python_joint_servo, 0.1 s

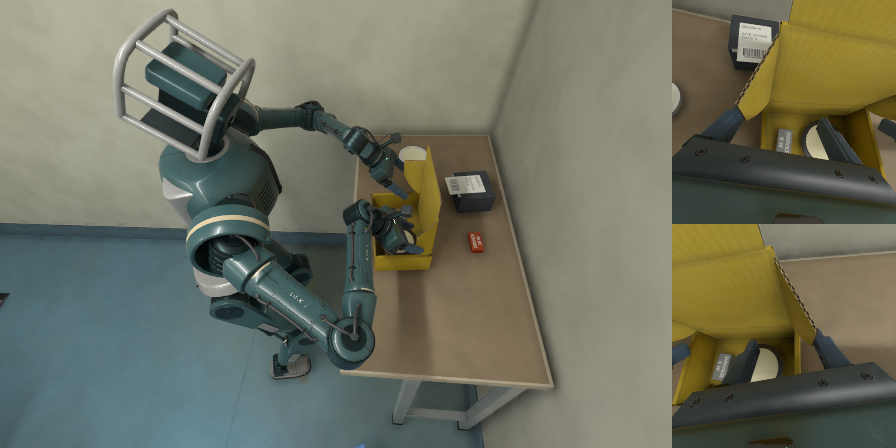R joints 70 51 -79 129 33 -84 -102, 490 -172 148, 72 -1 -70, -2 -100 -1, 72. L joints 60 28 -65 112 34 -78 -130, 531 29 151, 66 -29 -70, -38 -92 2, 97. Torso joints 415. Base. Camera 225 -693 965, 7 60 -79, 98 -20 -7
right.servo_j([1.227, 0.883, -1.370, 2.246, 0.579, -1.468, -1.774])
right.gripper.move(0.072)
left.servo_j([1.055, 0.496, -1.126, 1.953, 0.601, -1.353, -2.260])
left.gripper.move(0.097)
torso.move(0.415)
base.move(0.000, 0.000, 0.000)

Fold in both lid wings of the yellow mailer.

right.servo_j([1.225, 0.787, -1.378, 2.216, 0.544, -1.629, -1.653])
right.gripper.move(0.032)
left.servo_j([1.040, 0.430, -1.129, 1.944, 0.497, -1.484, -2.142])
left.gripper.move(0.057)
